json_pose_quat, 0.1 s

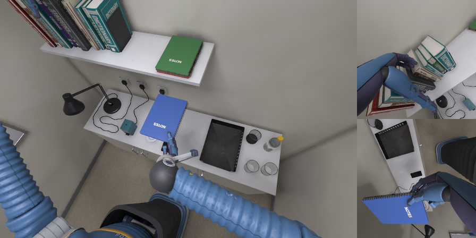R 535 -80 607, 83 47 -30, -27 -15 -95, 10, tips 14 30 145, 24 55 142, 5 55 142, -9 36 57. L 773 414 952, 0 0 -100, -100 0 0, 116, tips 15 27 139, 23 -111 142, 6 -111 142, -10 -112 137. Camera 361 -256 1234, 37 24 -90, 34 -93 -11
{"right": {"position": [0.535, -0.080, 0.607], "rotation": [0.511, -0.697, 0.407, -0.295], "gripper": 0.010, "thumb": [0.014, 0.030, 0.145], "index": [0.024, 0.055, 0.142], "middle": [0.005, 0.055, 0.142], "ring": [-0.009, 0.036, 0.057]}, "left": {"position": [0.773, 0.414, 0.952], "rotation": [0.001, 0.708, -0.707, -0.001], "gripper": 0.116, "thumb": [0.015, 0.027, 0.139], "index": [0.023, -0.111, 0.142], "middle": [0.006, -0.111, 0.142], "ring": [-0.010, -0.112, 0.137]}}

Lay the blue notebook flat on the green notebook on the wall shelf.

{"right": {"position": [0.530, -0.074, 0.664], "rotation": [0.512, -0.694, 0.408, -0.300], "gripper": 0.000, "thumb": [0.017, 0.055, 0.142], "index": [0.021, 0.038, 0.135], "middle": [0.005, 0.039, 0.134]}, "left": {"rotation": [0.001, 0.707, -0.707, -0.001]}}
